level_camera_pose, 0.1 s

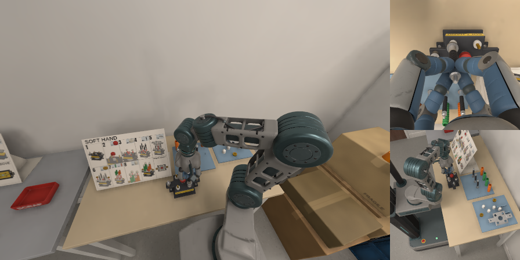R -31 549 316, -2 100 0, -84 -2 54, 9, tips 0 -14 156, 13 0 157, 0 14 157, -15 0 156. Base. Camera 748, 0 66 75, 100 0 0
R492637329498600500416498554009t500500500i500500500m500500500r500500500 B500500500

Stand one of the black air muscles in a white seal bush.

R493642329498600500416498553000t500517490i472500481m500472482r527500482
